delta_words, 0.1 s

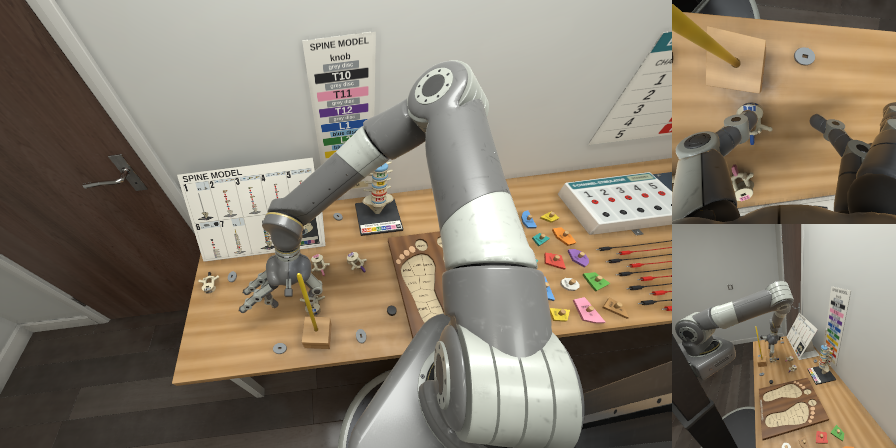R -187 782 370, -11 96 -25, -99 -13 -6, 72, tips 0 -49 175, 30 124 157, 0 47 178, -30 125 157. Base. Camera 858, -6 77 63, 100 8 0

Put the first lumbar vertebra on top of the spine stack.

R down 17 tipaway 0 close 1t500500500i500500500m500500499 B500500500
